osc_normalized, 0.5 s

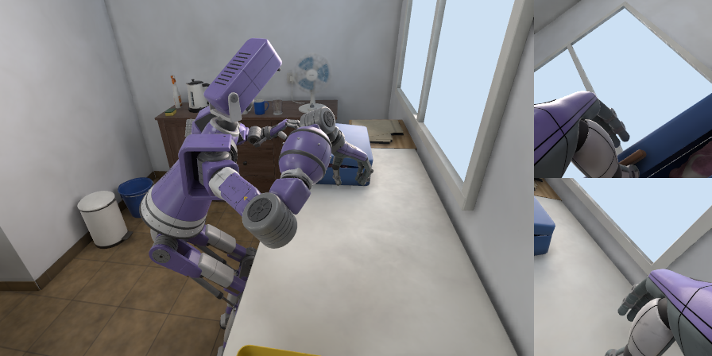R 470 -221 223, 0 0 -100, 99 17 0, 47, tips 15 16 124, 21 78 125, 4 78 125, -12 77 122. L 397 330 150, 87 -27 -42, -40 13 -91, 33, tips 15 -23 124, 21 -70 125, 4 -71 126, -13 -71 122. Base. Camera 228 -999 690, 0 87 -49, 100 -4 -7

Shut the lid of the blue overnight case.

[0.000, 0.000, 0.000, 0.000, 0.000, 0.000, 0.02, 0.000, 0.000, 0.000, 0.000, 0.000, 0.000, 0.000, 0.000, 0.000, 0.000, 0.000, 0.000, -0.015, 0.002, -0.143, -0.014, -0.015, 0.006, 0.36, 0.000, 0.000, 0.000, 0.000, 0.000, 0.000, 0.000, 0.000, 0.000, 0.000, 0.000, 0.000, 0.000, 0.000, 0.000]
